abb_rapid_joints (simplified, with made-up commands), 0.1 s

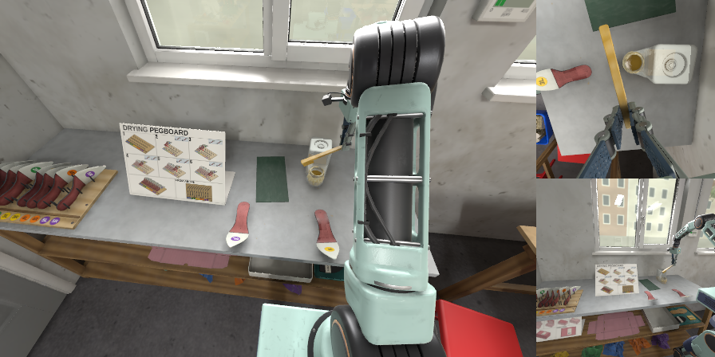R joints -7 42 -19 74 9 65 70, 626 -66 260, 1 -9 -100, 99 17 0, 13. Torso joints 408. Base. Head 6 49. Camera -2 143 761, 66 7 -75, 10 -99 0
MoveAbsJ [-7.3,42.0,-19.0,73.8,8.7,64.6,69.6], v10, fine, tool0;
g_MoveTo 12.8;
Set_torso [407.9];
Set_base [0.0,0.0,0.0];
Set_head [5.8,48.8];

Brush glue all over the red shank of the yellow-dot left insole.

MoveAbsJ [-8.1,42.0,-19.4,72.7,8.3,65.2,70.7], v100, fine, tool0;
g_MoveTo 9.1;
Set_base [0.0,0.1,0.0];
Set_head [5.6,48.7];
